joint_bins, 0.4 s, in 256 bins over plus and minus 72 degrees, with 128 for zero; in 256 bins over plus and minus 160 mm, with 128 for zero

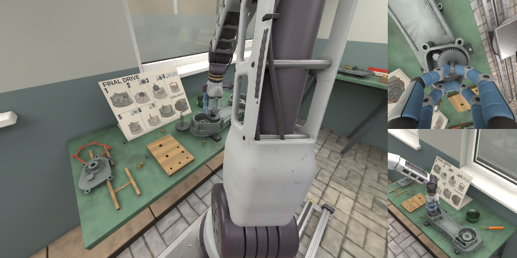R joints 38 14 114 5 53 164, 677 -271 141, 3 6 -100, -91 42 0, 5, tips 19 -10 145, 18 11 145, -18 3 146, -18 -6 145. Torso joints 328. Base. Head -39 40. Camera 303 136 490, 59 -48 -64, -63 -77 0

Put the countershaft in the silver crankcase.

128 129 129 128 126 128 0 128 128 128 128 128 128 128 128 128 128 128 128 128 128 128 128 128 128
